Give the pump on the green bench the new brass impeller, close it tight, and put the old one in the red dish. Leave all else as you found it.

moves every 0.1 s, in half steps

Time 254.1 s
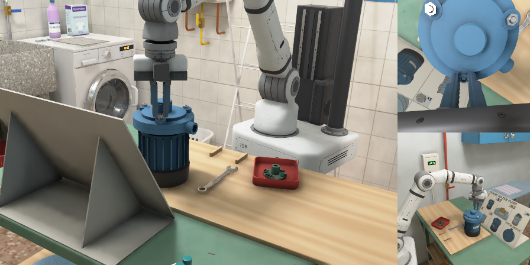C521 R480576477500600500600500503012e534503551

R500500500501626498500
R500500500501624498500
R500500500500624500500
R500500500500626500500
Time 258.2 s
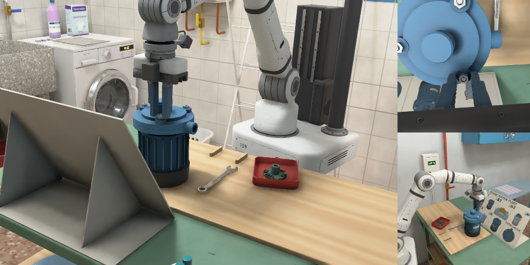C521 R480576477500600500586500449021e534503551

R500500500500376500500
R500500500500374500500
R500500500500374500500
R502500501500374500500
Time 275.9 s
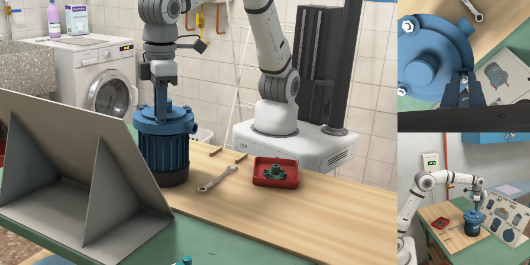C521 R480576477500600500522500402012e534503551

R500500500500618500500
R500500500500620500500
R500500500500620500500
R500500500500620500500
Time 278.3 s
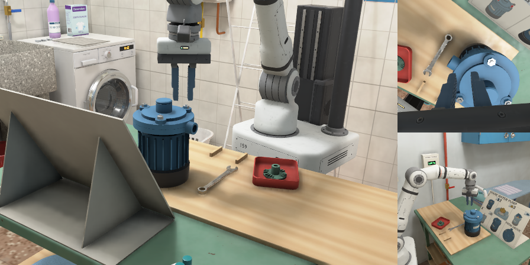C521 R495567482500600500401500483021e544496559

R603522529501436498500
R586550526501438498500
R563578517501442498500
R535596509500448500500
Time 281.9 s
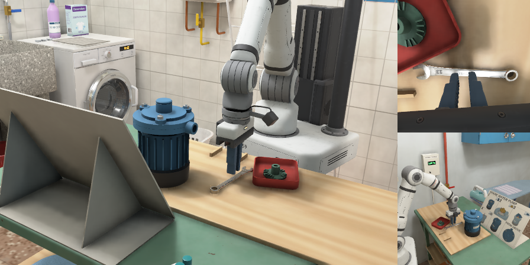C521 R523614489500600500450500414014e551496555

R504470505500446500500
R506470506500442500500
R506470509500440500500
R508468510500440500500
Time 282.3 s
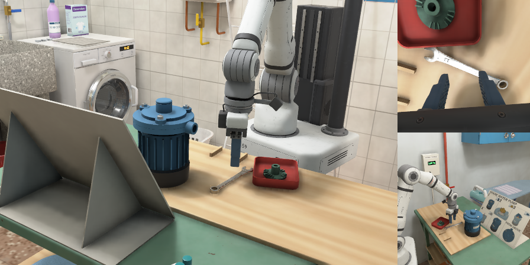C521 R524607490500600500492500400044e552494559

R511470512500438500500
R512470515500438500500
R512474515500438500500
R509480511500440500500
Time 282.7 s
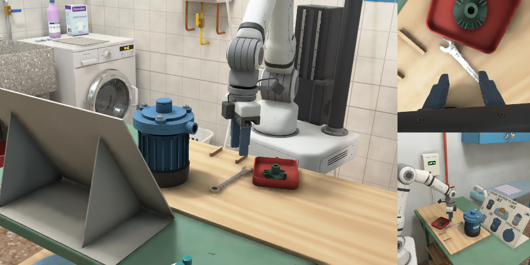C521 R526602493500600499535499406044e555491565

R508488510500440500500
R504490508502440501500
R503492507500440500500
R504494505501444498500
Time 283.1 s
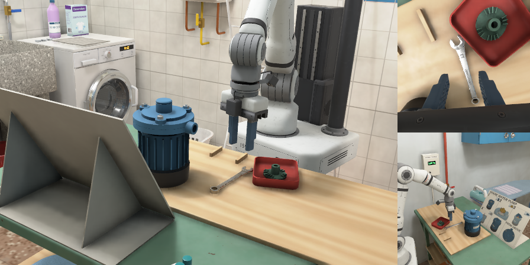C521 R528600494500600499570500428044e556490567

R502498504501464498500
hold
R501500498500498500500
hold
R500500500
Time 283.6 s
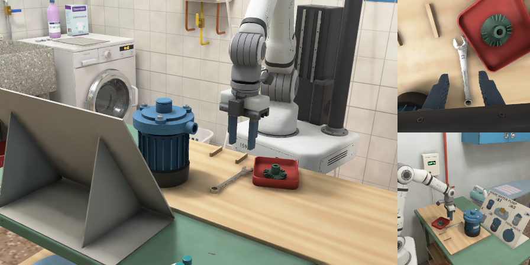C521 R528600495500600500577500437044e556490567

R493506493500500500486
R483516479
R470534461500498500500
R459554446
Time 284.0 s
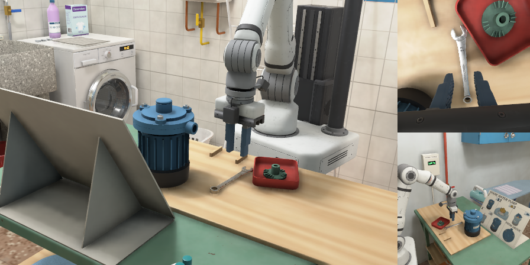C521 R524604489500600500578500437030e554492562

R459566449
R467568459
R481558478499498502500
R492546490
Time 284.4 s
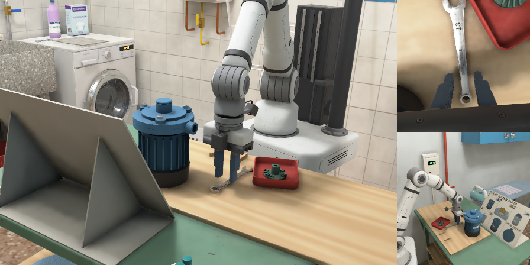C521 R518616482500600500578500438030e547500549

R498530499
R500514500
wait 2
R502498501500500500470
hold
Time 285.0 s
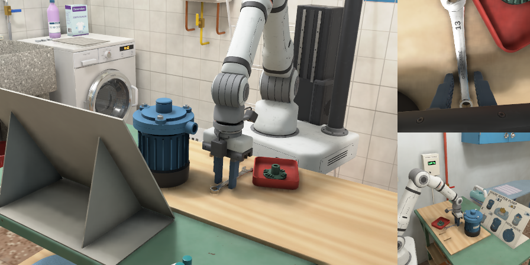C521 R518620482500600500579500438030e546501547

R500500500
hold
hold
hold
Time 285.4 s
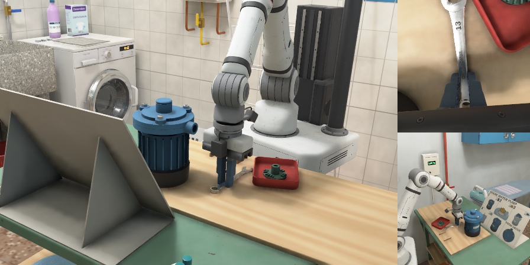C521 R518620482500600500579500438012e546501547

R500496500
R500474500
R500448500
R500418500
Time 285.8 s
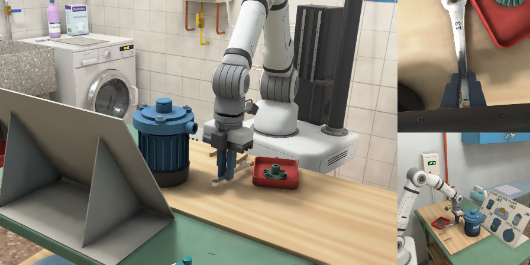C521 R518615482500600500579500438012e547500550

R500402500500496500500
R500396500500476500500
R502400501500452500500
R500406500500424500500
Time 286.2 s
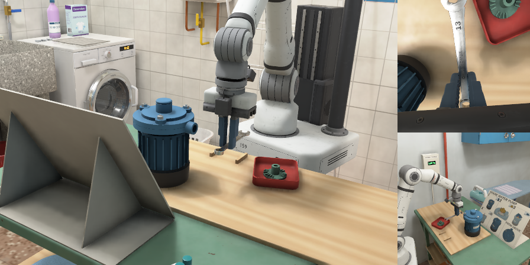C521 R518593482500600500590500457012e551494558

R500410500500402500500
R503408502500392500500
R506408506500390500500
R509422511500388500500
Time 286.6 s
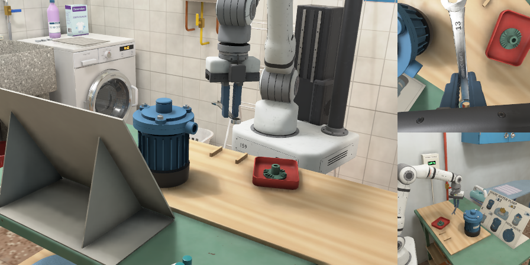C521 R519574483500600499595500530012e554491565

R513448516500388500500
R520484520500388500500
R525514524502392501500
R518532517502426501500
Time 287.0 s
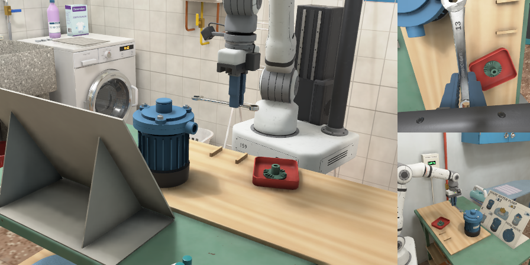C521 R523572487500600500548500587012e557489570

R507536507500464500500
R499526502
R500510500500496500500
hold
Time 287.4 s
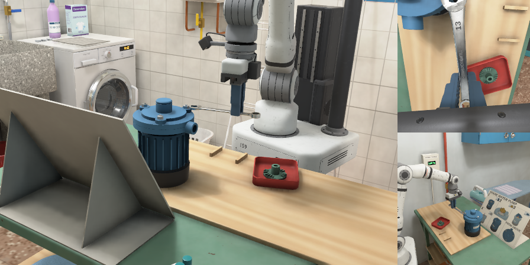C521 R523577487500600500540500591012e557490570

hold
hold
R492498502
R486498503
R483500503
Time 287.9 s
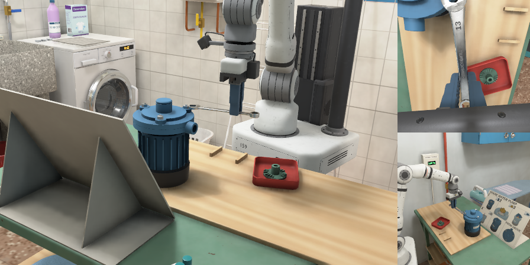C521 R522577488500600500540500591012e556490569

R484500502
R483500503
R485498505
R491498503
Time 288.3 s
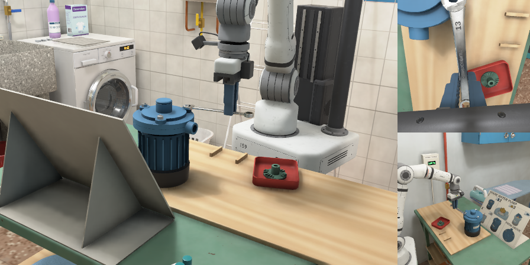C521 R519577488500600500540500592012e555490569

hold
R500500500
hold
hold
R493498488500516500500
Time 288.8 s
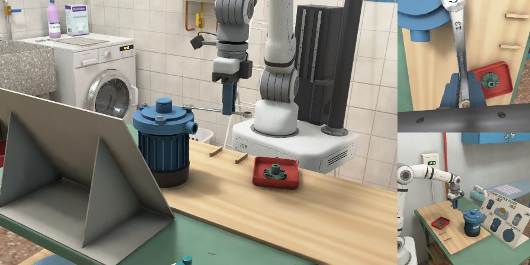C521 R518577488500600500540500592012e555490569

R488498475500532500500
R482500469500540500500
R479500470500540500500
R478500471500538500500
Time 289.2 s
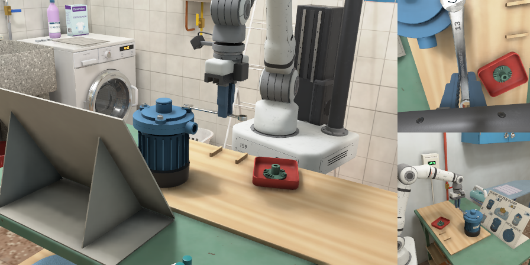C521 R515577483500600500560500580012e553492564

R475500472500540500500
R472500474499540502500
R470500476497540501500
R469500477499540502500
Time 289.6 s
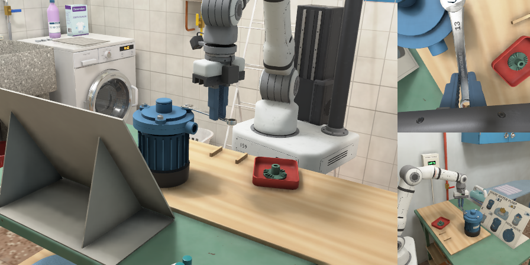C521 R511576478500600501579499561012e549495558

R468500479499540502500
R464500481499540502500
R463500483499540502500
R462500485499540502500
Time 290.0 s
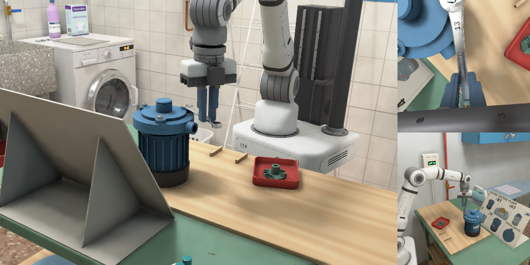C521 R505576474501600501593499538012e546498554

R460500488499540502500
R461500491499540502500
R459500492499542502500
R457500496499542502500
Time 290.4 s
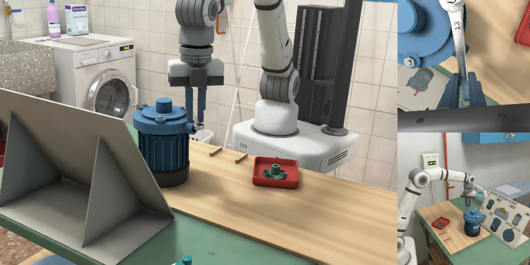C521 R498576472501600501599499512012e542500551

R459500497499540502500
R471500500498526503500
hold
hold
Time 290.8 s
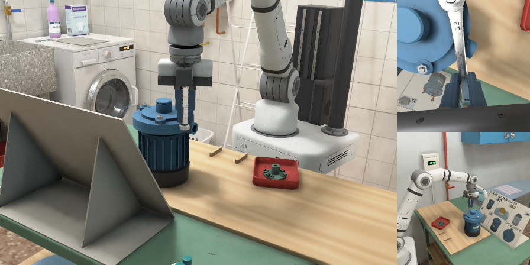C521 R494576471501600500600499495012e540502550

R500500500499494502500
R508500498499486502500
R513500492
R513498484500492500500
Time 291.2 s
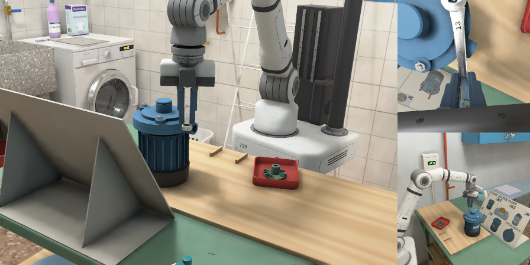C521 R495577471500600499600500501012e541501550

R509496479
R508490477
R506472480
R504454486500492500500
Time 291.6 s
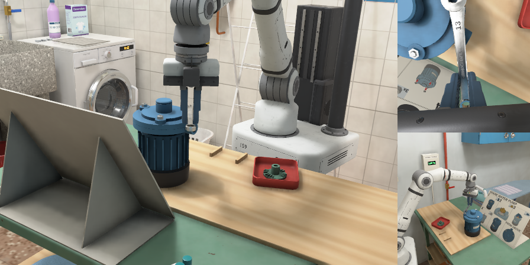C521 R496574466500600500600500503012e541503547

R503444495500458500500
R503446502500420500500
R512452518500396500500
R523462537500390500500
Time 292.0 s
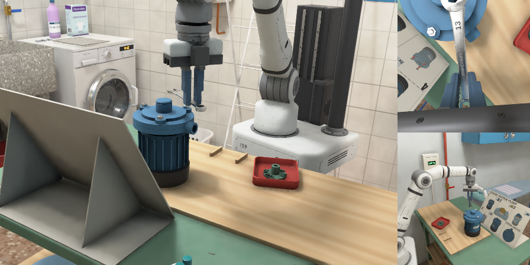C521 R497565466500600500592500538012e542502549

R540474560500390500500
R550488574500390500500
R550506574500390500500
R542522564500392500500
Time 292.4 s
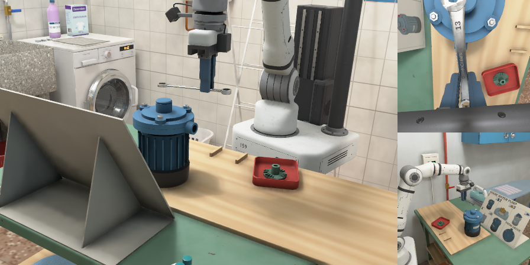C521 R506561480500600500530500595012e549493562

R527550542501408498500
R515568522501432498500
R506568506500462500500
R502552501
